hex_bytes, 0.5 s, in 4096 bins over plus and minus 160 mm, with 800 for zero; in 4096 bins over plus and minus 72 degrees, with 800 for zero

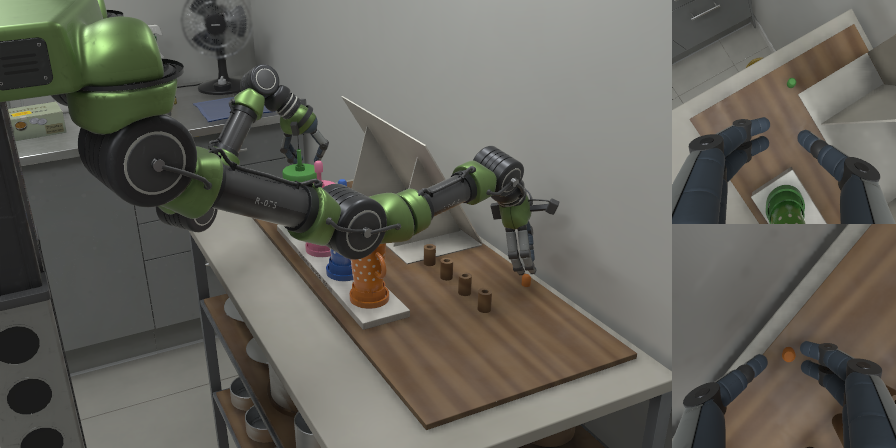R 357 735 1337, 25 96 -10, -36 0 -93, 35, tips 0 -27 145, 12 26 146, -12 26 146. L -96 655 1760, 13 95 29, 97 -6 -22, 30, tips 0 24 146, 12 -24 146, -12 -23 146. Base. Camera 1698, -2 43 90, 100 4 0

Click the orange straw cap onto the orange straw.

7AA7F4943800800800D5380086180080079F80080079F800800800800800800800C32800800800800800800800800800800800800
